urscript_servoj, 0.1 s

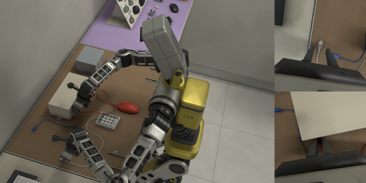R joints 75 2 -85 78 -126 86 -105, 504 64 50, 36 0 -93, 1 -100 0, 15. L joints 33 74 -41 118 -118 74 -142, 428 340 47, 36 -1 -93, -4 -100 0, 38. Torso joints 361. Base. Camera -59 1111 1410, 16 -68 -72, -95 -30 7
servoj([1.3155, 0.0297, -1.4750, 1.3682, -2.1969, 1.5070, -1.8252]) # right
rq_move(221) # right
servoj([0.5737, 1.2923, -0.7070, 2.0675, -2.0527, 1.2849, -2.4848]) # left
rq_move(166) # left
set_torso([0.361])
set_base([0.000, 0.000, 0.0000])

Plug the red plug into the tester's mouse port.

servoj([1.3154, 0.0353, -1.4749, 1.3846, -2.1969, 1.5135, -1.8167]) # right
rq_move(177) # right
servoj([0.5650, 1.2735, -0.7178, 2.0467, -2.0742, 1.2716, -2.4897]) # left
rq_move(176) # left
